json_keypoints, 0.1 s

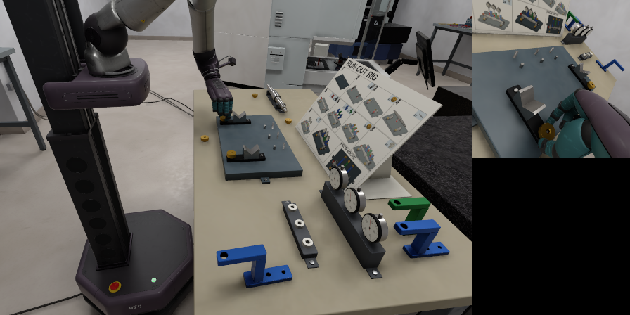R 401 -16 913, 1 -1 -100, 35 -94 1, 12, tips 16 27 125, 16 63 125, 6 45 75, -9 41 67, -20 39 60. Base. Camera 236 -910 1331, 20 81 -55, 98 -21 4
{"arm": {"points": [399.8, -15.4, 1033.3, 395.4, -1.0, 913.2, 406.5, -31.0, 913.5], "thumb": [15.7, 26.9, 124.9], "index": [16.0, 63.1, 125.5], "middle": [6.4, 44.7, 75.3], "ring": [-9.4, 40.7, 67.0], "little": [-20.4, 39.2, 60.5]}, "base": [0.0, 0.0, 0.000]}

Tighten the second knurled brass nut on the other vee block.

{"arm": {"points": [400.2, -15.1, 1033.6, 395.2, 1.2, 913.5, 407.6, -32.4, 913.7], "thumb": [16.7, 22.9, 123.9], "index": [15.0, 68.1, 125.5], "middle": [6.4, 44.7, 75.2], "little": [-20.2, 39.2, 60.7]}, "base": [0.0, 0.1, 0.000]}
